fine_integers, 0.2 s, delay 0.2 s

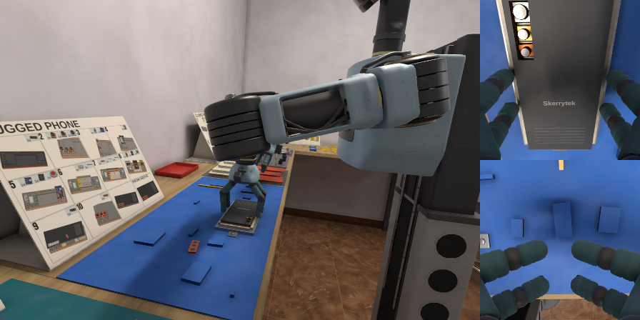R 363 -229 86, 26 -1 -97, -2 -100 0, 17, tips 19 -17 109, 19 17 109, -19 17 110, -19 -18 109. L 368 2 32, 0 0 -100, 100 -3 0, 84, tips 19 50 131, 19 -50 131, -19 -51 131, -19 50 131. Base. Camera 238 708 326, 20 -96 -21, -97 -21 6
36263,-22850,8595,31122,-368,4126,1743,1857,-1698,10941,1857,1665,10909,-1857,1731,10961,-1857,-1754,10919,36821,209,3231,-22577,-21818,17,8432,1861,5022,13082,1857,-5030,13105,-1857,-5052,13115,-1857,4966,13115,0,0,0

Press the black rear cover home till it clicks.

36263,-22834,8602,31110,-365,4124,1742,1857,-1692,10945,1857,1679,10921,-1857,1759,11038,-1857,-1763,10911,36838,195,4485,-22576,-21818,15,6572,1861,3821,12081,1857,-3818,12005,-1857,-3851,12115,-1857,3765,12015,-1,-7,-3
